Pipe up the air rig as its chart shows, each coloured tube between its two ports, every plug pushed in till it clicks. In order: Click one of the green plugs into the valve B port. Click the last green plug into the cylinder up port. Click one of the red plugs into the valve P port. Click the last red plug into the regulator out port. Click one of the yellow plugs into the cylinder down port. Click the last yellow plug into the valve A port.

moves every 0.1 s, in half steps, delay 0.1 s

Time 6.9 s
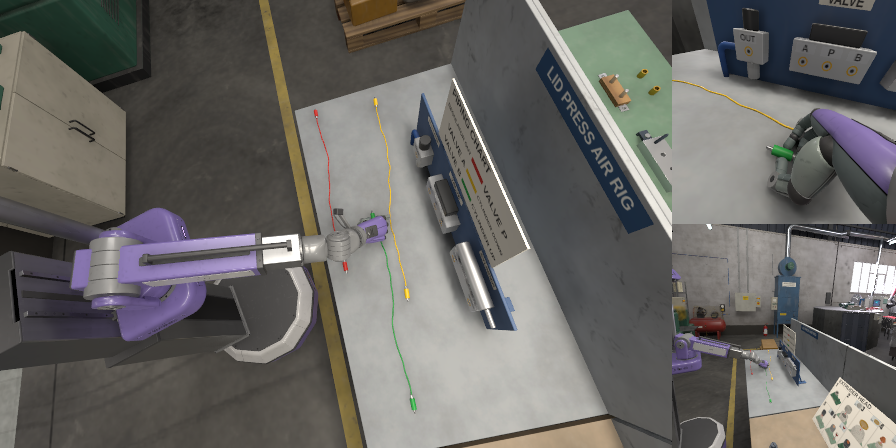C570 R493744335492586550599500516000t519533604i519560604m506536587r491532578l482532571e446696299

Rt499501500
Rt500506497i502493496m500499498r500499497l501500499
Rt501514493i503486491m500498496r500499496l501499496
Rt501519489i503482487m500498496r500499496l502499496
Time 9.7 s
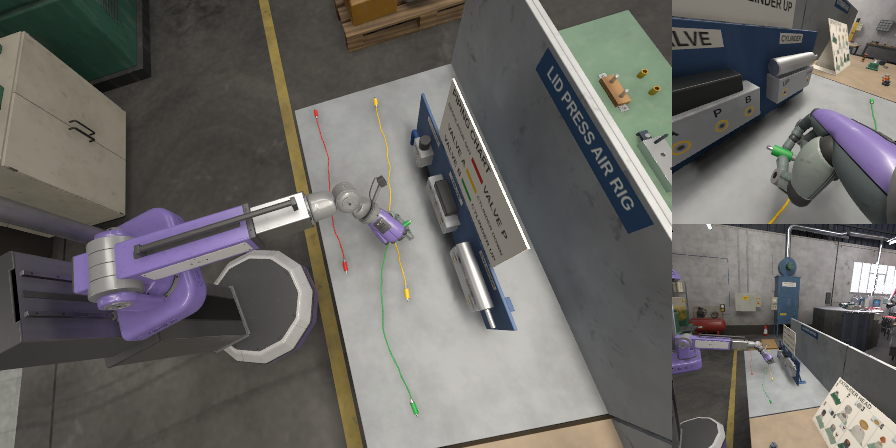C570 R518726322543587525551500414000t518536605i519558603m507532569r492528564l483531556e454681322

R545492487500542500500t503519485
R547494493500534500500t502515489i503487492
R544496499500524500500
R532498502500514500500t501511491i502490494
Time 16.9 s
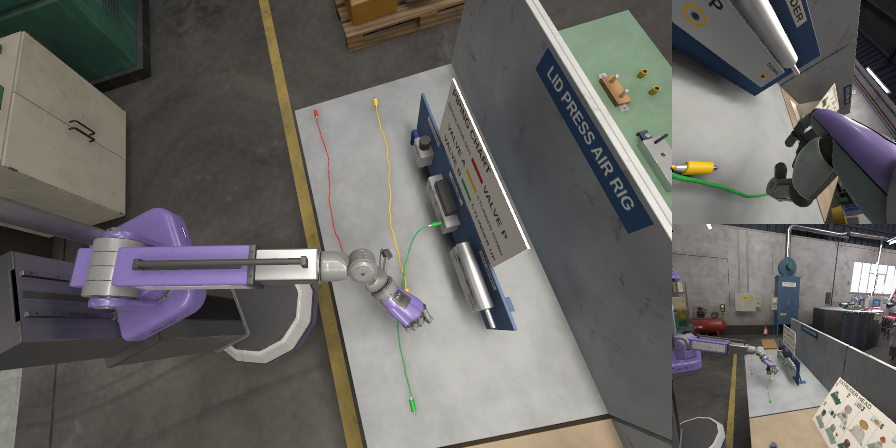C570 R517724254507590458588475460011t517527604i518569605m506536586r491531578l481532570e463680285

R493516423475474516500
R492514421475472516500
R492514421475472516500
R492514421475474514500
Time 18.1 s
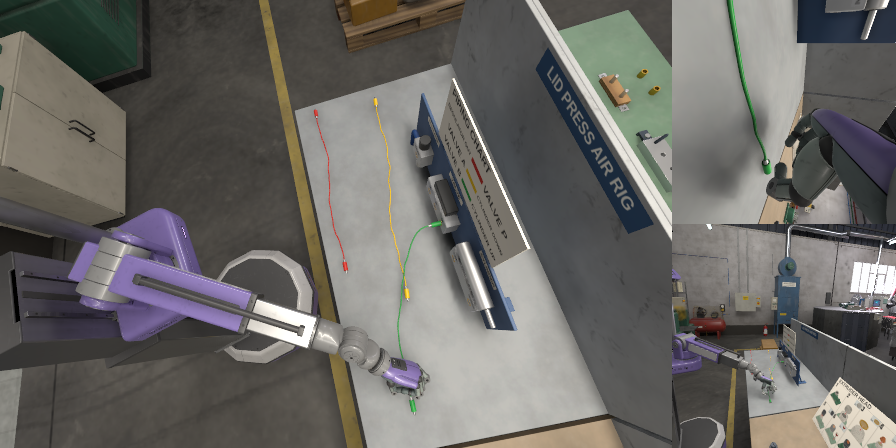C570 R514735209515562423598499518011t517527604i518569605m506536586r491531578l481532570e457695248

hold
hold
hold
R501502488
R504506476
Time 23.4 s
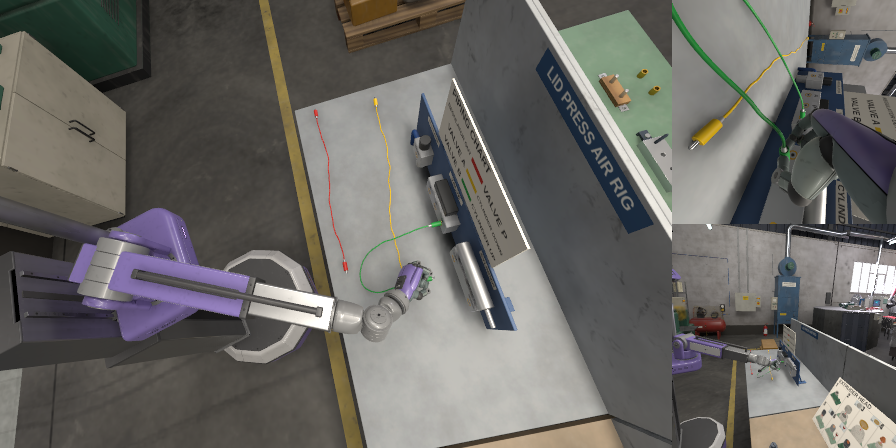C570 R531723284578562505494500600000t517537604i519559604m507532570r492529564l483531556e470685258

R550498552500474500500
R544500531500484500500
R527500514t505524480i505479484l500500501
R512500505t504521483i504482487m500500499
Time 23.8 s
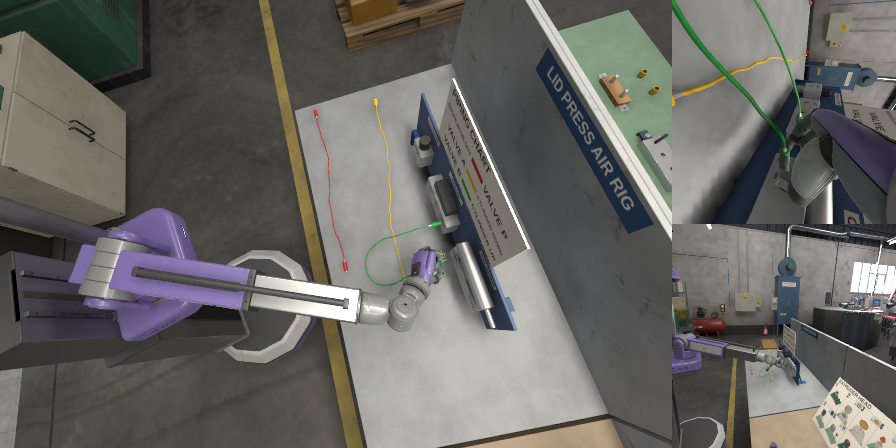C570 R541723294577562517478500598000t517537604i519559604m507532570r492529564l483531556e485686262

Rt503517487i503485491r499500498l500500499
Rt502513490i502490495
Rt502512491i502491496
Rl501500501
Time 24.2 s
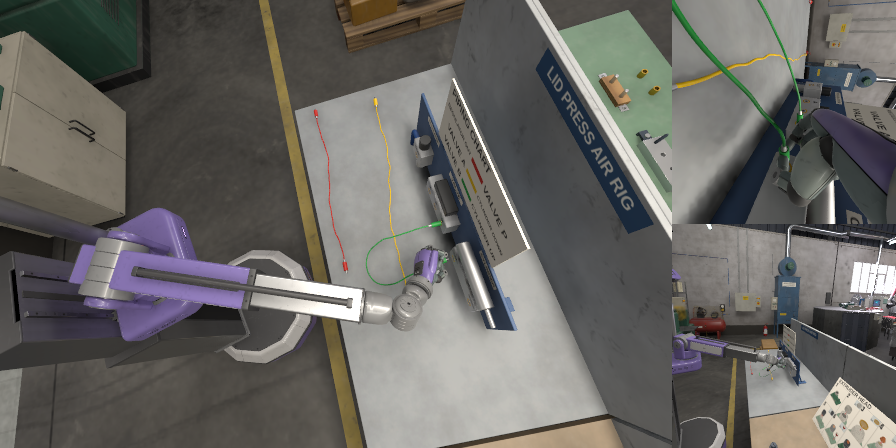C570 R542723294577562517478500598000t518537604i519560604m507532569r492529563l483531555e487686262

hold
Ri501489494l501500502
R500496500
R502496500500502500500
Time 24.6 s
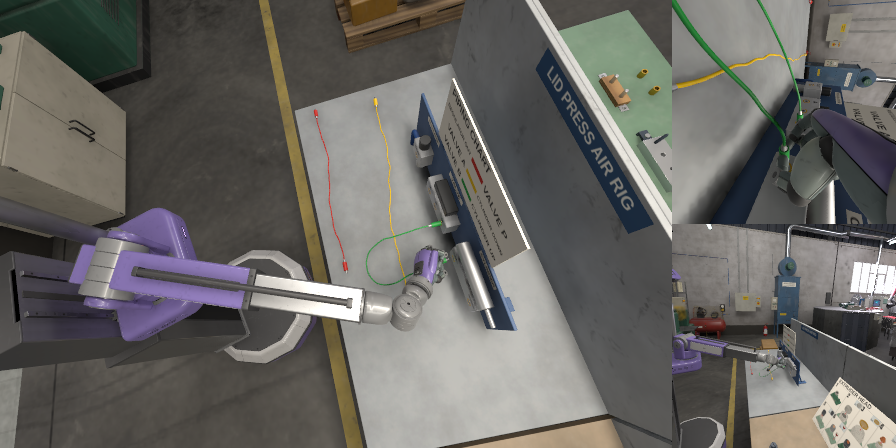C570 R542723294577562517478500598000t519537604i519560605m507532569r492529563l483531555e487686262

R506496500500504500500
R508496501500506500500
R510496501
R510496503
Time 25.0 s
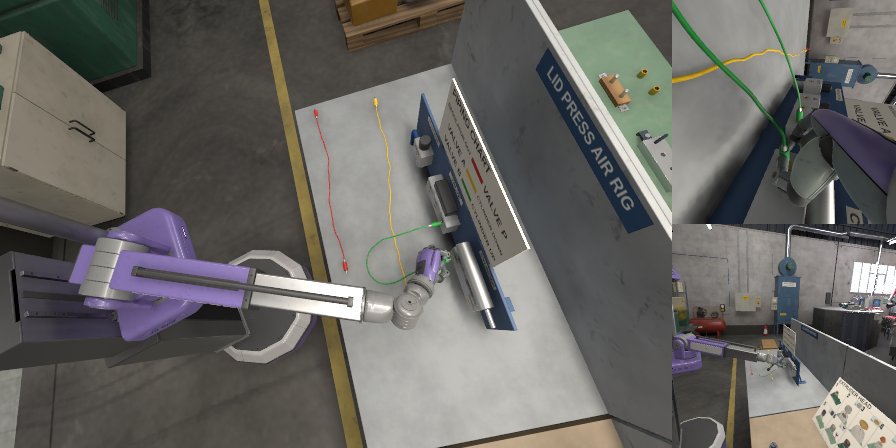C570 R543723294577562515481500598000t519536604i519560605m507532569r492529563l483531556e487686263

R510498503
R510498503
R510500501t501513492m500500501r500500499
R512500501t501515490i503487493
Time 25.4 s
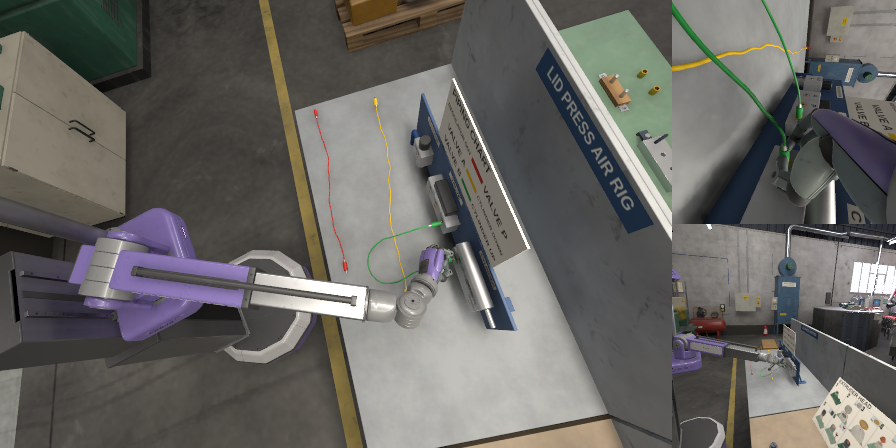C570 R545723295577562515481500598000t519536603i519559604m507532569r492529563l483531556e489685263

R516502503t501518488i503485491
R518502503t501520486i504483489
R518502503t501522484i504482488
R518502503t501524481i504480487
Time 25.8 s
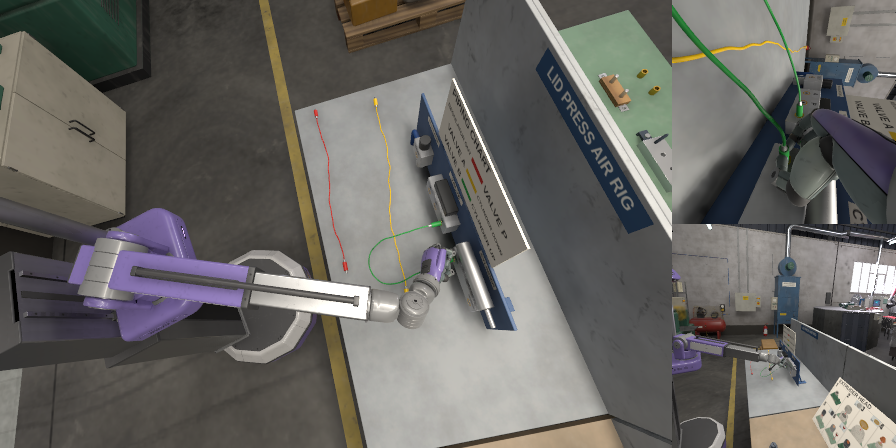C570 R546723295577562515481500598000t520536603i519559602m507532570r492529563l483531556e491686263

R516502503500502500500t501524483i505479484
hold
hold
R504502500
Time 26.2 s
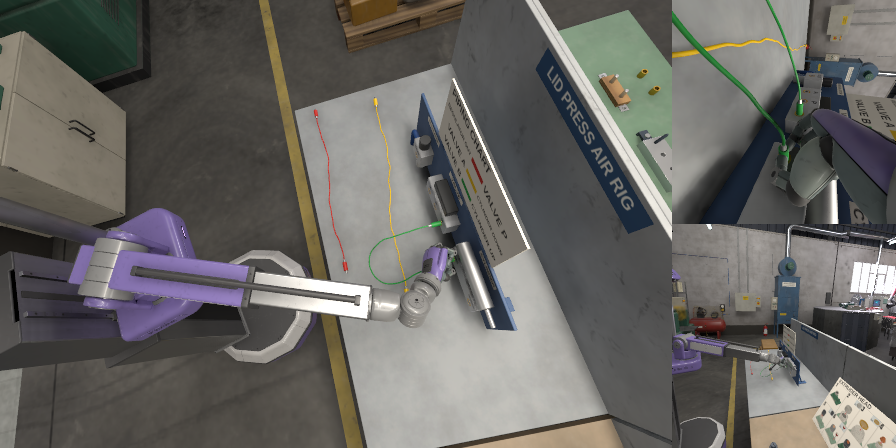C570 R547723295577562515481500598000t520536604i519558603m507532570r492529563l483531556e492686264

R496500498t501519488i504483489r500500499l500500501
Rt500507496i501494497r500500499
R500500500t501500499i500501500r499500500l501500500
Rt501499500r499500500l501500500
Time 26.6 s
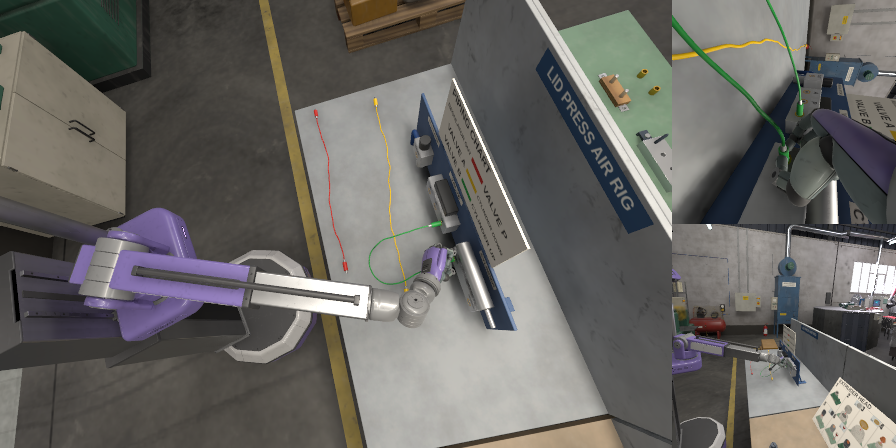C570 R547723295577562515481500598000t520536604i519559603m507532570r492529563l483531556e491686264

R500498500t500499500r500500499
Rt500498500i500500499r500500499
R496496498t500497500i500502500
R488486497t499492499i499507501m500500504r500500503l500500502
R474472494t498492501i498509502m500501508r500501506l500500509
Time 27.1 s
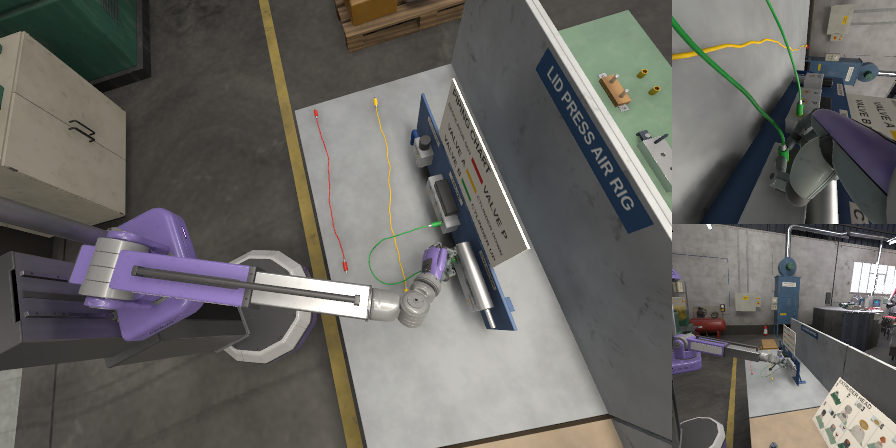C570 R547723295577562515481500598000t520534604i519561603m507532570r492529564l483531556e491685264

R451456488t498495500i499505502m499503512l500499509
R431446485t498499500m499502510r499502509l500501507
R427450485m500501504l500501503
R439462486m500501503r499501506l500501502
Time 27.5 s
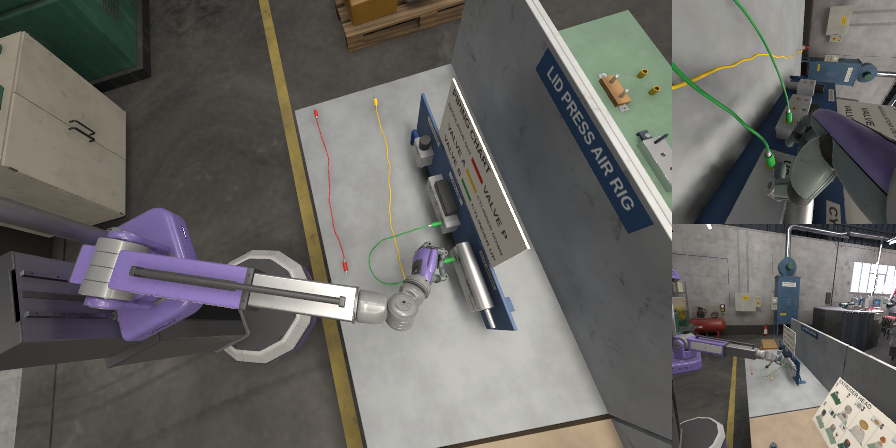C570 R538715293577562514482500598010t518526604i517569605m506534582r492530572l482530564e482679262

R463478489m500501503r500501503l500501502
Rm500501503l500501505
Rm500501503
Rm500501502
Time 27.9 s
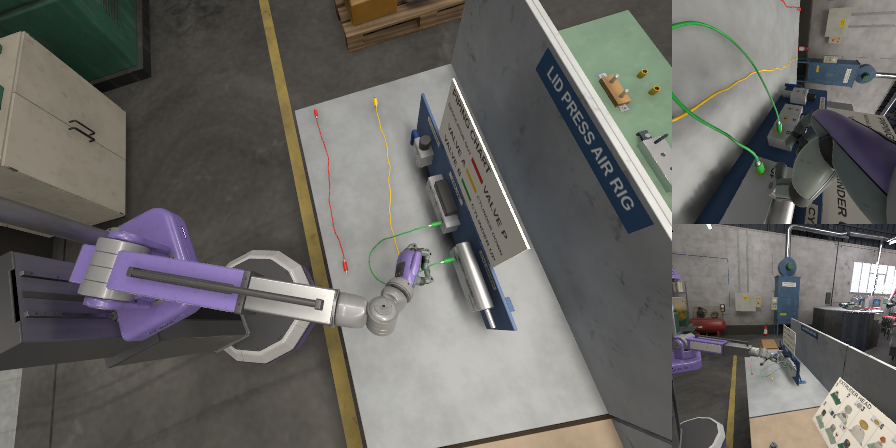C570 R530710291577562514482500598010t517527604i518569605m507535585r491531577l482532568e474675261

hold
B496499500
B485497500
B475494500
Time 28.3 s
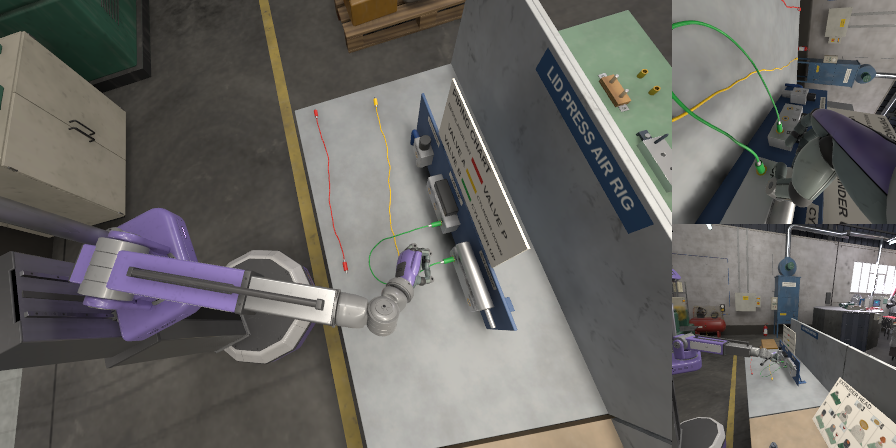C570 R530711291577562515481500598011t517527604i518569605m507536587r491531578l482532570e473675260

B472493500
B480495500
hold
hold
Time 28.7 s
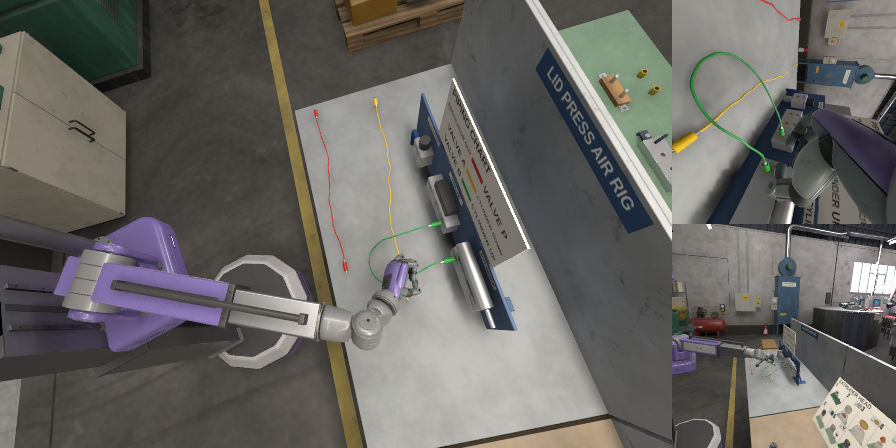C570 R521710283577562515481500598011t517527604i518569605m507536587r491531578l482532570e465675254

hold
hold
hold
hold
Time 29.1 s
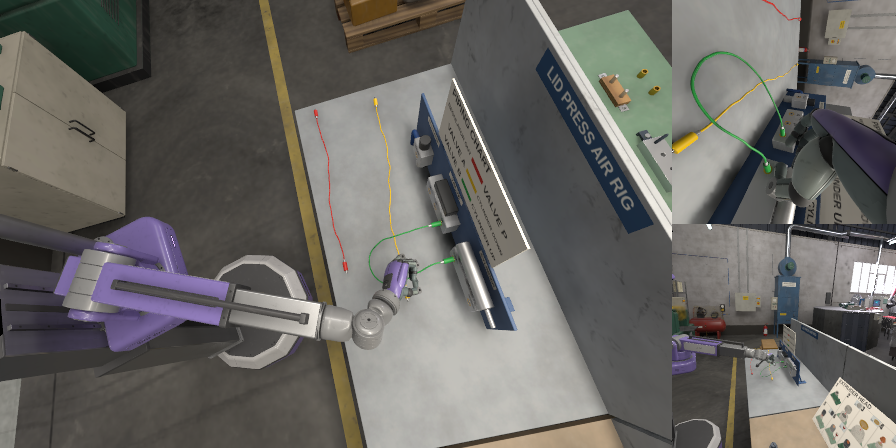C570 R522711284577562515481500598011t517527604i518569605m507536587r491531578l482532570e466675254

hold
R488502505500508500500
R475508510500518500500
R461512517500530500500
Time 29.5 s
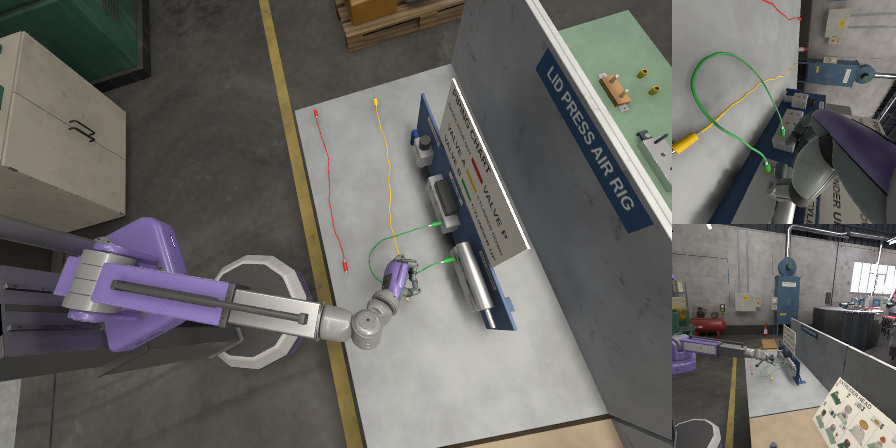C570 R521711284577562513483500599011t517527604i518569605m507536587r491531578l482532570e464675254

R452514521500536500500
R450516524500540500500
R450518526500540500500
R450518524498540500500
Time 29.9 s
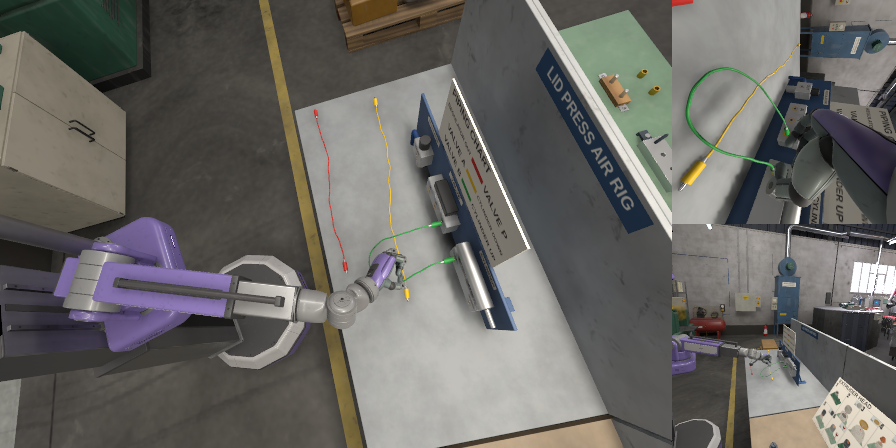C570 R513714288578562495507500600011t517527604i518569605m507536587r491531578l482532570e449677265

R450518522498540500500
R450518522500540500500
R454518525500540500500
R460518525498540500500
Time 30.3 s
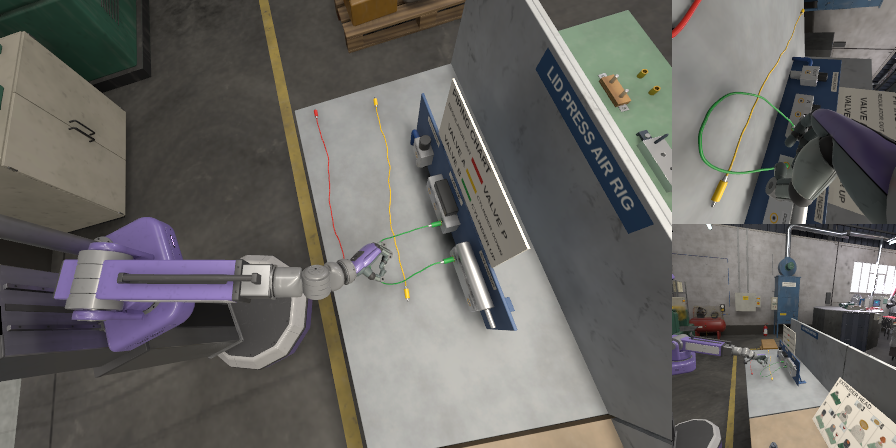C570 R503718292573562473535500594011t517527604i518569605m507536587r491531578l482532570e434680278

R464518527500540500500
R470518528500538500500
R474516528500538500500
R472516526500540500500
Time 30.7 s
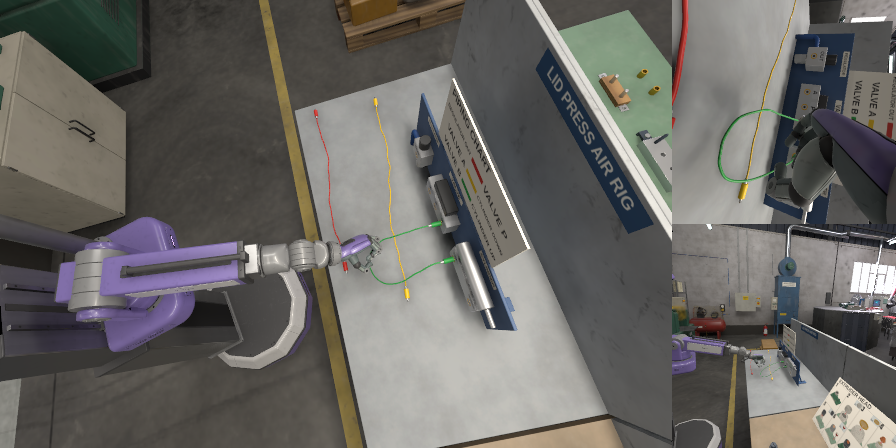C570 R495722297563562454559501581011t517527604i518569605m507536587r491531578l482532570e424683292

R468516526500542498500
R460516523500542498500
R454516523498540498500
R447518518498542500500
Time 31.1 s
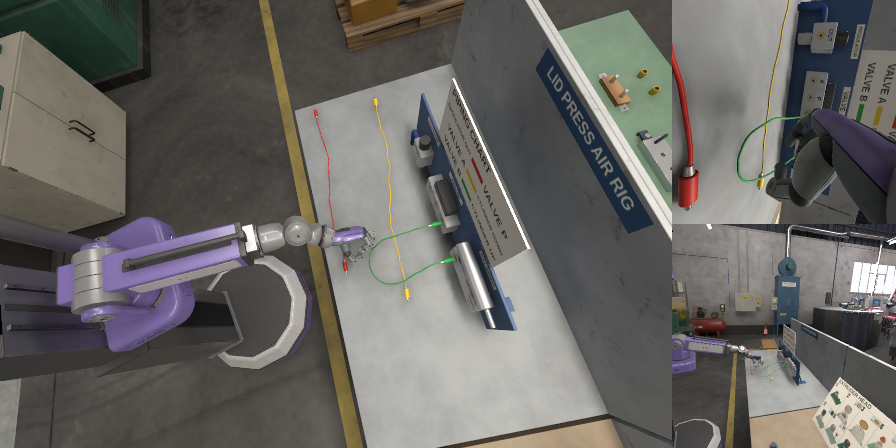C570 R488726302548562438579500562011t517527604i518569605m507536587r491531578l482532570e420686306

R441518516500542500500
R441522508500540500500
R444526502500540500500
R458528495500534502500
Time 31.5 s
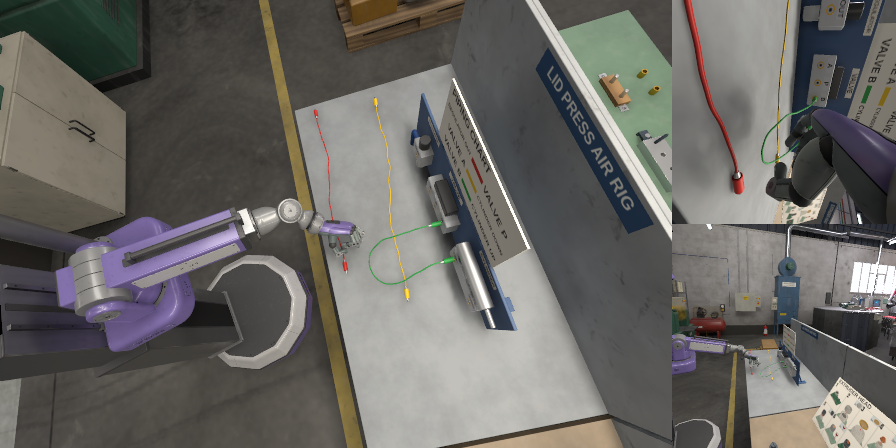C570 R476730305530561427593500537011t517527604i518569605m507536587r491531578l482532570e414690318

R473526492500528502500
R487518491500518502500
R494508496
hold
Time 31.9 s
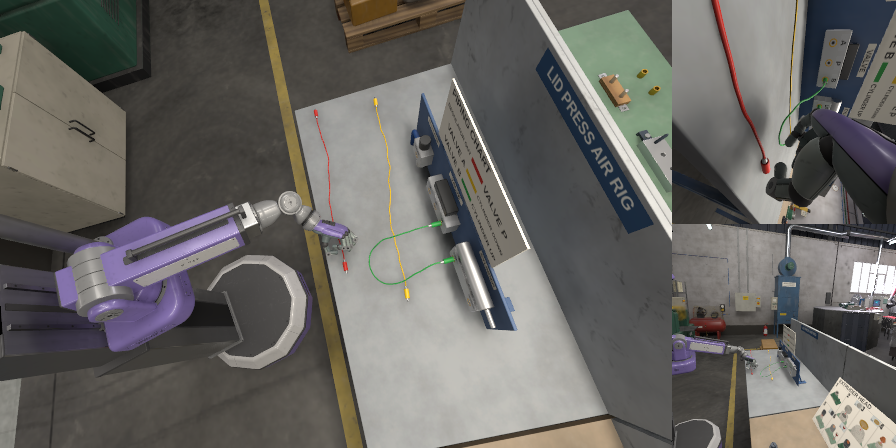C570 R469735304515561422598500519011t517527604i518569605m507536587r491531578l482532570e413694323

hold
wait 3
R500500496
hold
R500500498
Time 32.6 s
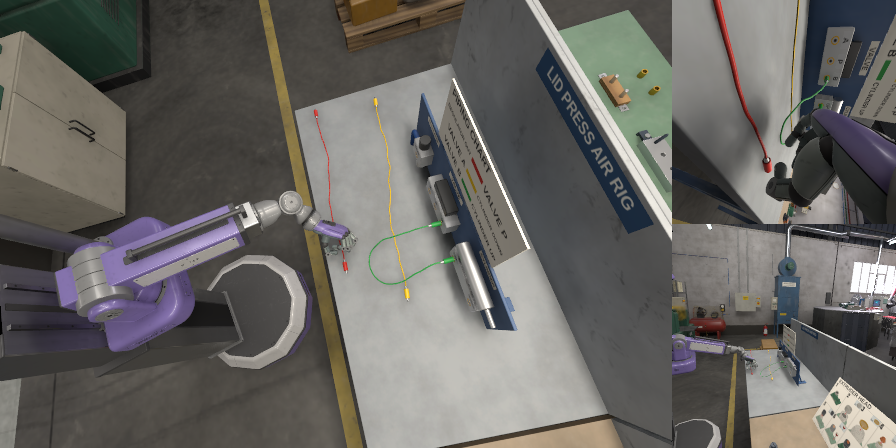C570 R469735304514561422598500518011t517527604i518569605m507536587r491531578l482532570e414694323

hold
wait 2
R503504486
R504508472
R507514462502498500500
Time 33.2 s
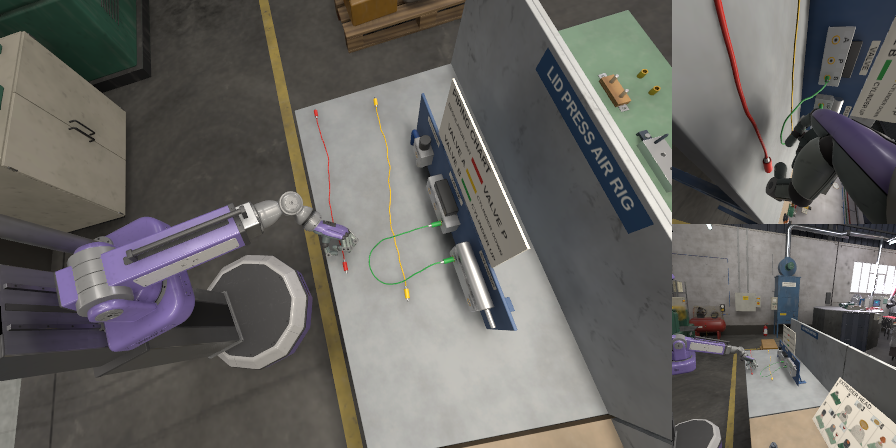C570 R469736303514561422598500518011t517527604i518569605m507536587r491531578l482532570e414695323

R507518458
R504522466
R501524480
R501520492
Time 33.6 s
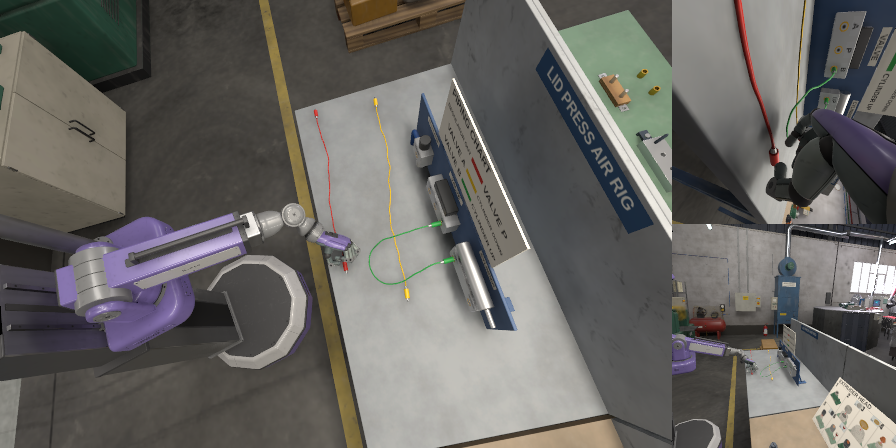C570 R470740295515562423598500519011t517527604i518569605m507536587r491531578l482532570e415697316

R500514496t500502500i500498500
R500508498t500505500i500495500
R500504498
R500504498i501495499
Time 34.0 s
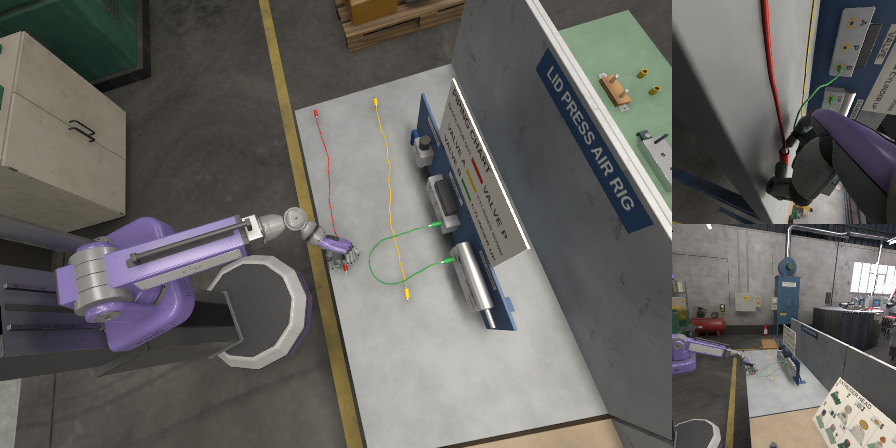C570 R471743294515562423598500519008t517529604i517567605m507536587r491531578l482532570e415700315

R500506498t500502500i501495499
R498506498500500500500i501495499
Rt501502500i501495499
Rt501502500
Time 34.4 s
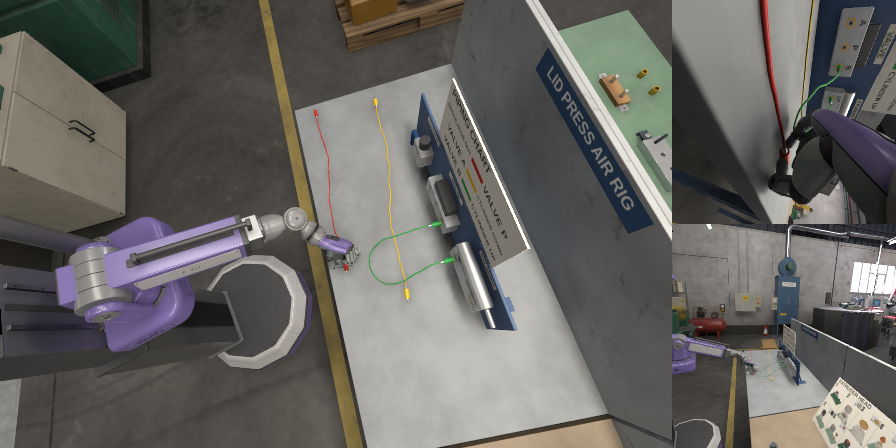C570 R471743294515562423598499519004t517532604i518566605m507536587r491531578l482532570e415700315

Rt501503500i501495499
Ri501495499
hold
Rt500502500i501495499
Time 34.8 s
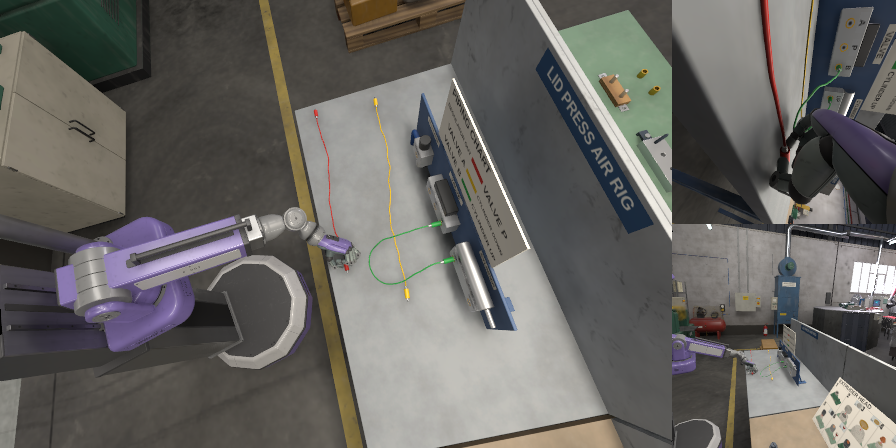C570 R471743294515562423598499519001t517535604i518565605m507536587r491531578l482532570e415700315

hold
Rt500502500i501495499
hold
Rt501498500
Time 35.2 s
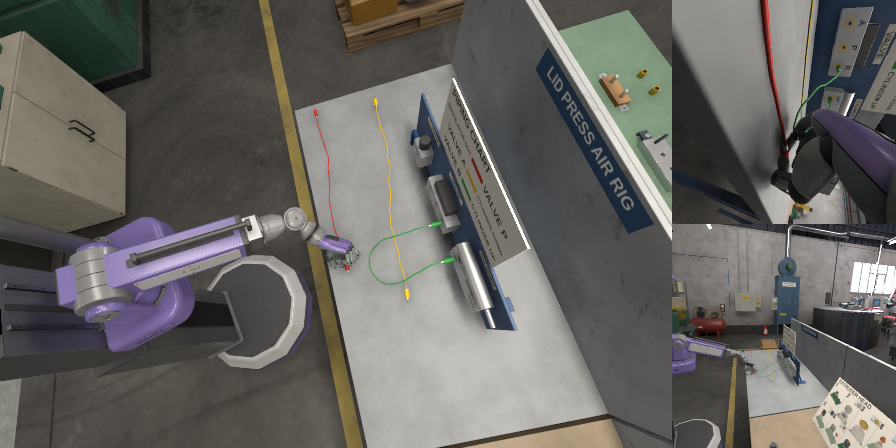C570 R471743294515562423598499519000t517537604i518564605m507536587r491531578l482532570e415700315

Rt501501498i501496498m500500499
Rt501508495i502489494m500499497r500499496l501500498
Rt502514492i504484490m500498496l501499496
Rt502514492i504483490m500498496r500499496
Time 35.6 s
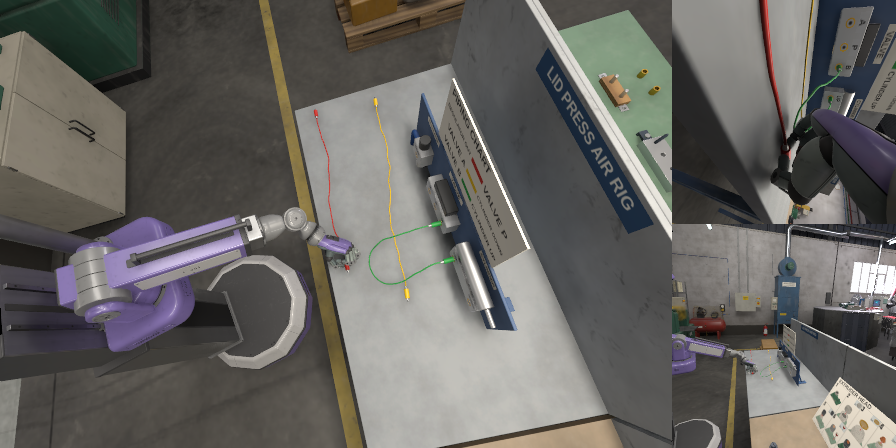C570 R471743294515562423598499519000t518538603i518562604m507535585r492531577l482532568e415700315

Rt502515491m500498496r500499496l501499496
Ri503485492m500498496r500499496l502500496
Rm500499496r500499496l501500496
Rm500499496r500499496l501500496
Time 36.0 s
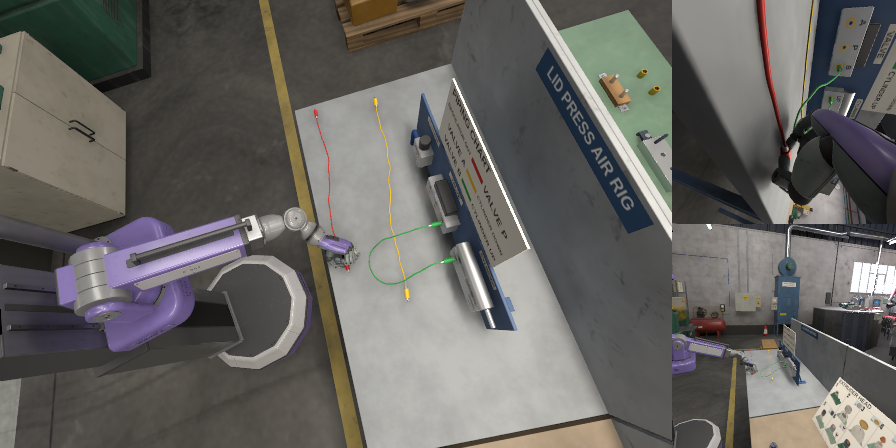C570 R471743294515562423598499519000t517538603i519561603m507533580r492530572l484531563e415700315

Rm500499496r500499496l500500496
R500504498t503517488i503482489m500499496r500499496
R502496500500496500500t504521484i504479485m500499496r500499496l500500498
R504486502500494502500t504522483m500500497r500500496
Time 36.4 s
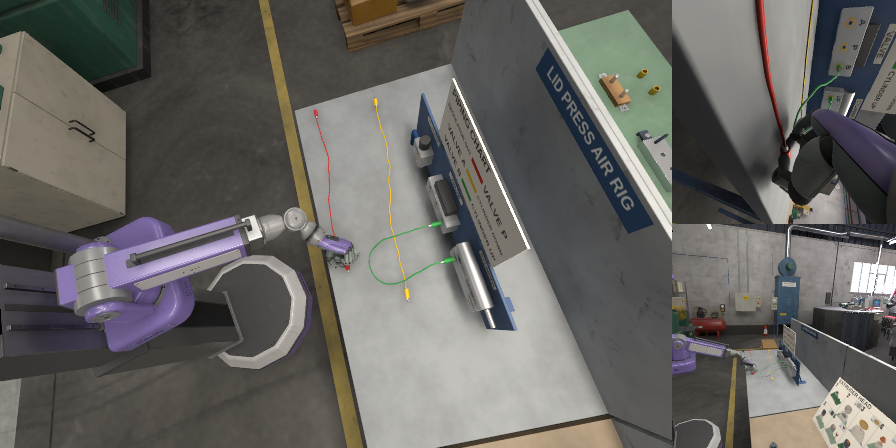C570 R471743294515562423598499519000t517538603i519561603m507532575r492528568l483531558e415700315

R514466507498486502500t504523482i504478484m500500497
R525450512496476502500t503520486i503481488r500500497l500500499
R535452521496466502500t503515489i503485491m500500497r500500496l500500499
R538464525494464504500t503517488i503484490m500501498r500500497
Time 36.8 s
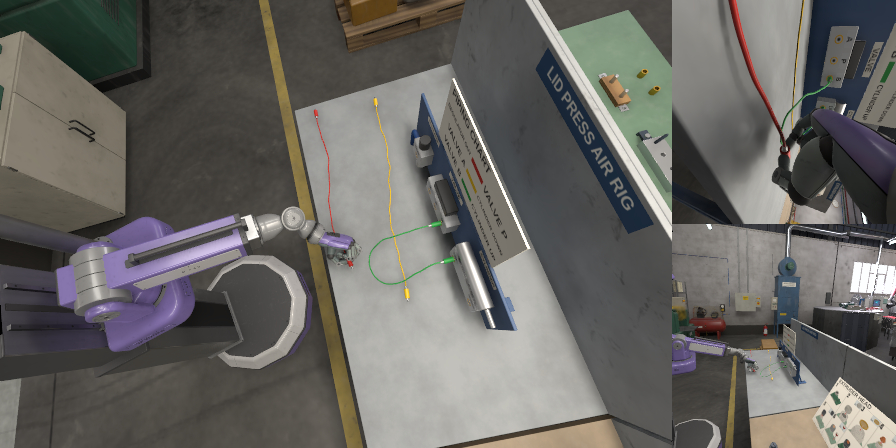C570 R475736297524561424595501531000t517538604i519561604m507531571r492528565l483531556e415695314

R536476525494462504500t503519486i504482488
R534484525496460504500t504521483i505480486l501500501
R532488524496460502500t504523481i505478484
R530490524496462502500
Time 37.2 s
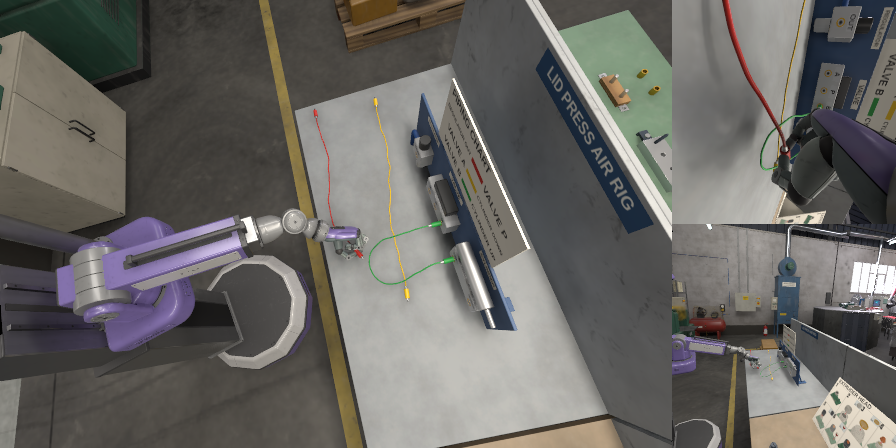C570 R483731302542559431583506555000t518538604i519560604m507532570r492528563l483531556e417691311

R532490526496462504500
R536490527496460504500
R542490529496460504500
R544488529496462502500
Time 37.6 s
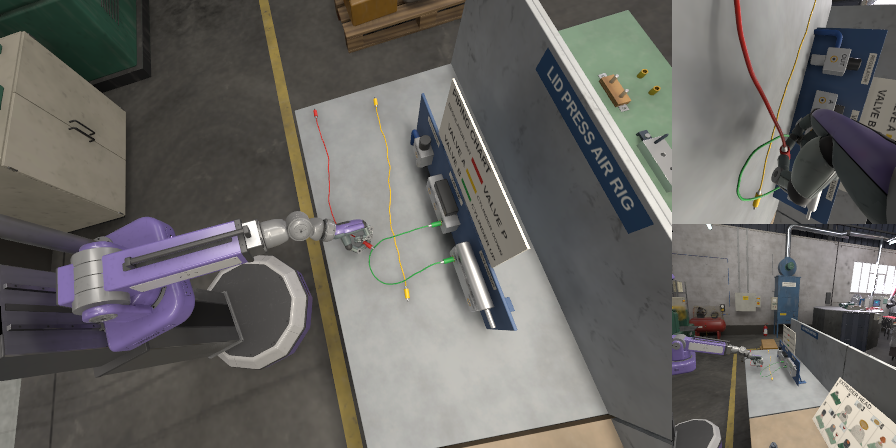C570 R490729309558558442565510575000t518538604i519560604m507532570r492528563l483531556e421689308

R546488529496462502500
R546490529496460504500
R546490527496460504500
R548488530496460504500
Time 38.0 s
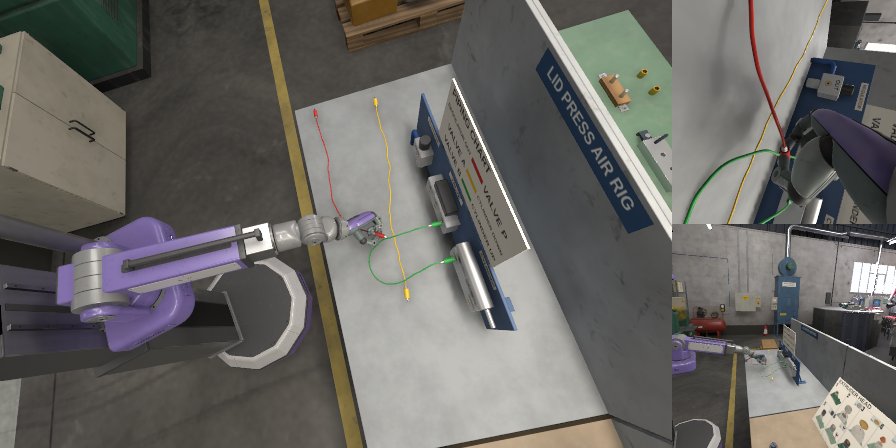C570 R500727315570557457543514589000t518538604i519560604m507532570r492528563l483531556e430687305

R548488530496460504500
R548488532496460504500
R548488532496460502500
R548490530496460502500
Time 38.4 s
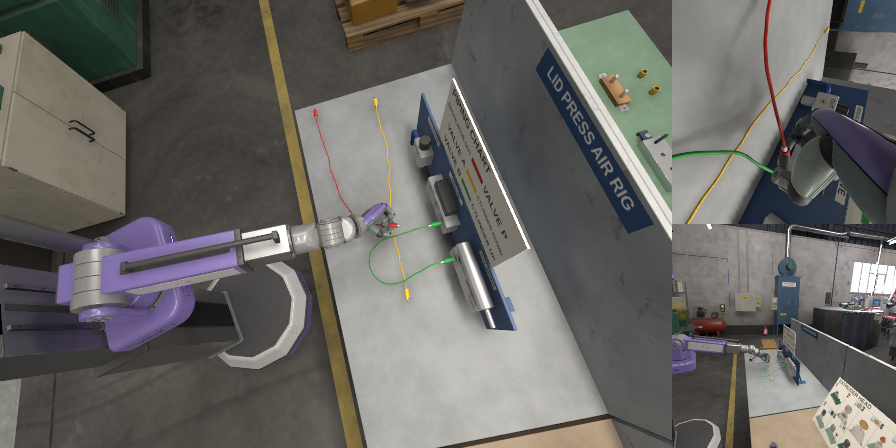C570 R510725322578558475517518597000t518538604i519561604m507532570r492528563l483531556e443684302

R550490530496460504500
R554490530496460504500t504523480
R564492529496464504500
R568496525498470502500
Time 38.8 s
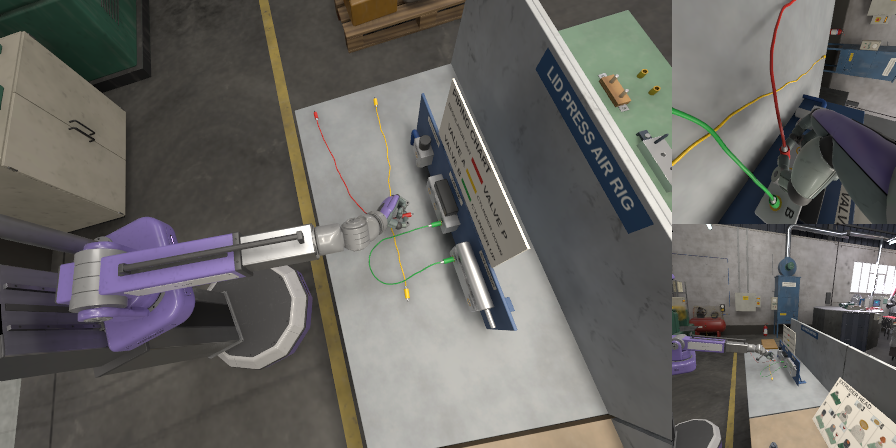C570 R521723329580559495490522597000t518538604i519560604m507532570r492528563l483531556e459682301

R559498518498482502500
R539500511500490500500
R520500505500496500500t503522481i504480486
Rt503519485i503484490m500500499l501500500
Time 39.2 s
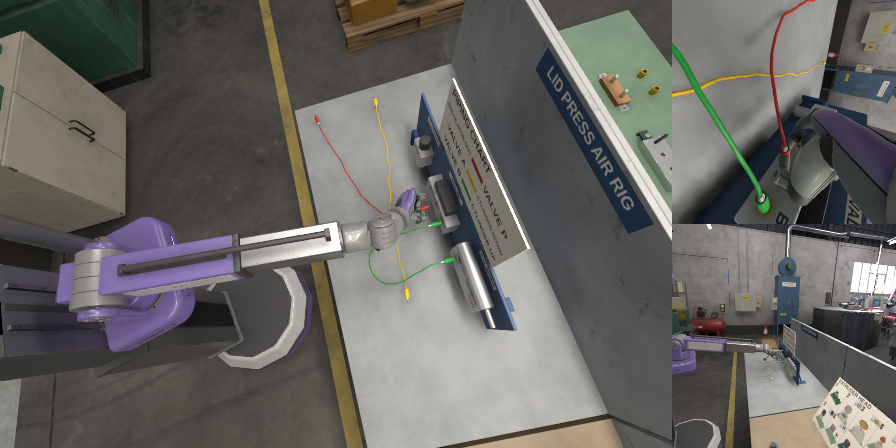C570 R532724333580560505478523595000t518538604i519560604m507532570r492528563l483531556e475681301

R498496498t502514489i502488494m500499499r500500498l500500499
Rt502512491i501491496
Rr499500499l500500501
Ri502490495m500501501
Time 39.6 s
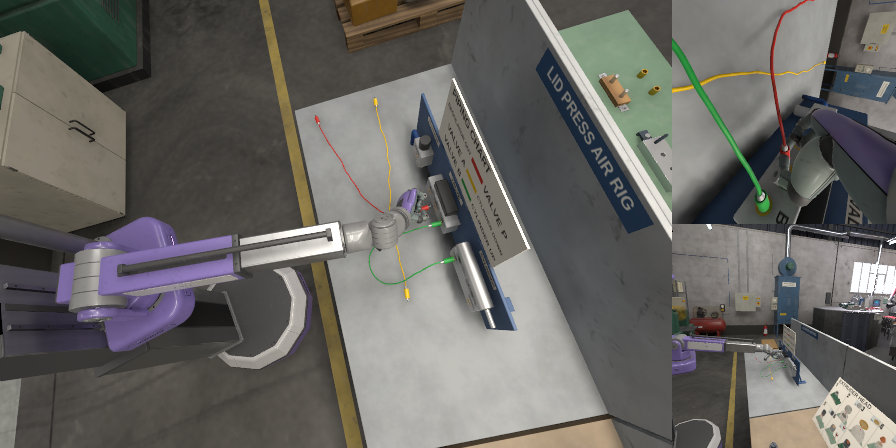C570 R533724333580560505478523595000t518538603i518561605m507532569r492528562l483531555e476681301

hold
hold
hold
hold
